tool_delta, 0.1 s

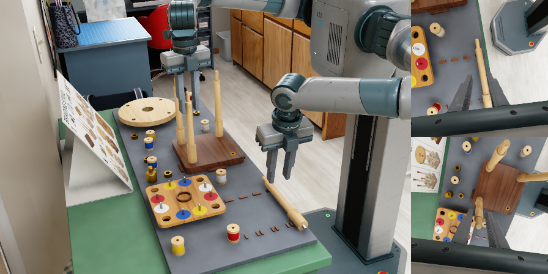R -73 523 1146, 0 100 0, 90 0 44, 31. L 157 640 952, -4 98 21, 96 -2 29, 34. Base. Camera 749, -2 48 88, 100 5 0

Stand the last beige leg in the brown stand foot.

R501500500500500439500 L483508519502480498500 B500500500
